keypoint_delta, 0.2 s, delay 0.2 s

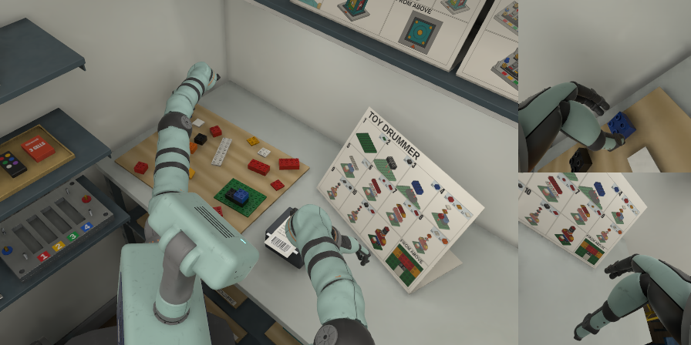R 195 954 621, 0 100 0, 98 0 22, 81, tips 13 -10 103, 18 89 104, 3 90 105. L -246 1091 1329, 0 100 0, 87 0 -49, 42, tips 13 -12 104, 18 -67 105, 3 -67 105. Base. Camera 1140, 1 73 69, 100 -1 0

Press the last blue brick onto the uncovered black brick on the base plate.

R500500500 L500523500490500505510500494t500494500i500506500m500507500 B500500500
